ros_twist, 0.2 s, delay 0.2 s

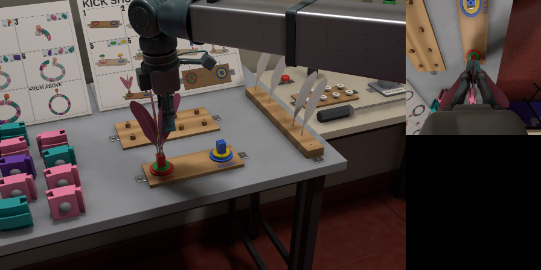R 690 423 118, 0 -4 -100, -100 0 0, 0. Base. Camera -84 603 585, 81 -26 -53, -33 -94 -3

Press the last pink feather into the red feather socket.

twist: {linear: {x: 0.000, y: 0.000, z: 0.000}, angular: {x: 0.00, y: 0.00, z: 0.00}}
gripper: {position: 0.011}
cmd_vel: {linear: {x: 0.000, y: 0.000}, angular: {z: 0.00}}
